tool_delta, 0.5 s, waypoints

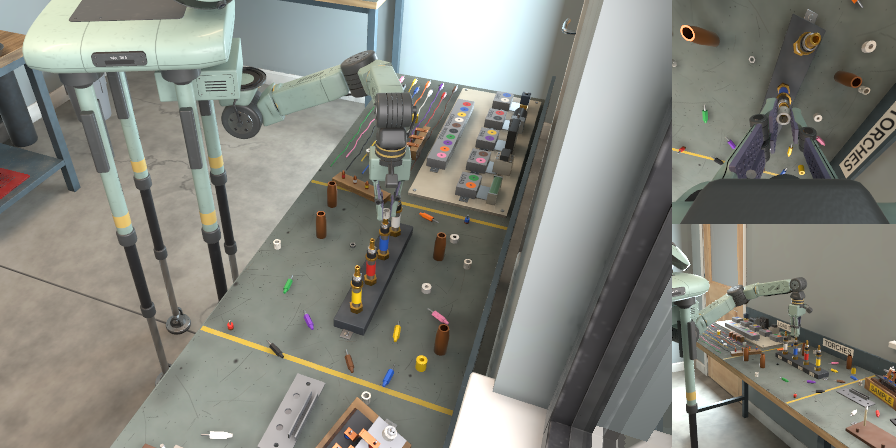R 113 834 1048, 0 100 0, 100 0 -2, 16. Base. Camera 1854, 0 64 77, 100 0 0

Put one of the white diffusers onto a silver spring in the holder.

R501500515500500500495 B500500500
